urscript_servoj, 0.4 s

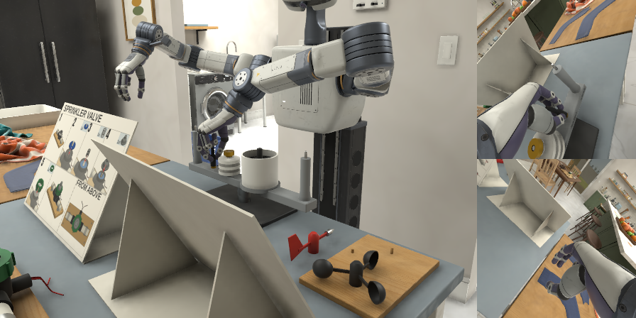R joints 124 78 -103 108 -90 72 -158, 520 -375 253, 0 0 -100, 98 17 0, 37, tips 15 21 124, 24 73 125, 7 73 125, -10 40 66, -22 39 59. L joints 107 29 -109 118 65 -51 62, 482 -9 110, 0 0 -100, -77 64 0, 5, tips 20 -36 123, 25 -58 126, 5 -54 124, -10 -43 56, -22 -42 51. Torso joints 604. Camera 1124 820 417, -63 -72 -29, -74 67 -3
servoj([2.1645, 1.3529, -1.8060, 1.8892, -1.5781, 1.2562, -2.7602]) # right
rq_move(155) # right
set_thumb([0.015, 0.021, 0.124]) # right
set_index([0.024, 0.073, 0.125]) # right
set_middle([0.007, 0.073, 0.125]) # right
set_ring([-0.010, 0.040, 0.066]) # right
set_little([-0.022, 0.039, 0.059]) # right
servoj([1.8741, 0.5086, -1.9021, 2.0605, 1.1381, -0.8948, 1.0778]) # left
rq_move(243) # left
set_thumb([0.020, -0.036, 0.123]) # left
set_index([0.025, -0.058, 0.126]) # left
set_middle([0.005, -0.054, 0.124]) # left
set_ring([-0.010, -0.043, 0.056]) # left
set_little([-0.022, -0.042, 0.051]) # left
set_torso([0.604])

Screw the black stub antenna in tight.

servoj([2.1657, 1.3575, -1.8052, 1.8915, -1.5776, 1.2569, -2.7622]) # right
set_thumb([0.014, 0.020, 0.124]) # right
set_ring([-0.010, 0.041, 0.066]) # right
set_little([-0.021, 0.039, 0.059]) # right
servoj([1.8629, 0.5469, -1.9027, 1.9979, 1.3738, -0.7317, 0.5991]) # left
rq_move(255) # left
set_thumb([0.010, -0.056, 0.115]) # left
set_index([0.021, -0.043, 0.120]) # left
set_middle([0.006, -0.049, 0.121]) # left
set_ring([-0.010, -0.042, 0.056]) # left
set_little([-0.021, -0.041, 0.052]) # left
